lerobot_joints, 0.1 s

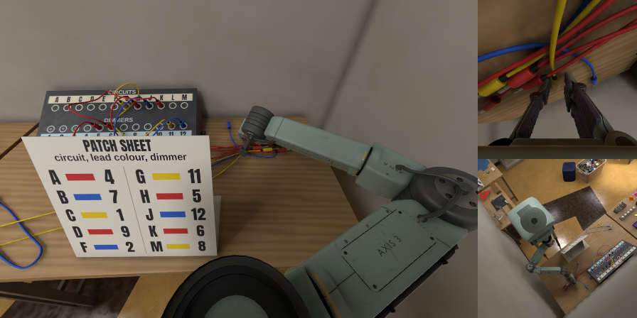R joints 72 97 -89 124 -119 62 -91, 784 -62 847, 66 2 -75, 33 89 31, 25. Torso joints 583. Base. Head -2 47. Camera 236 -3 1312, 68 -2 -73, -3 -100 0
{"j1.pos": 71.6, "j2.pos": 97.2, "j3.pos": -89.1, "j4.pos": 123.8, "j5.pos": -119.0, "j6.pos": 62.5, "j7.pos": -91.0, "grip.pos": 21, "t1.pos": 583.0, "forward.pos": 0.0, "left.pos": 0.0, "turn_left.pos": 0.0, "pan.pos": -1.9, "tilt.pos": 47.0}

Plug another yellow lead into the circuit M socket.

{"j1.pos": 71.4, "j2.pos": 97.1, "j3.pos": -89.4, "j4.pos": 123.6, "j5.pos": -118.8, "j6.pos": 62.5, "j7.pos": -91.2, "grip.pos": 0, "t1.pos": 583.0, "forward.pos": 0.2, "left.pos": 0.1, "turn_left.pos": 0.0, "pan.pos": -1.9, "tilt.pos": 47.0}
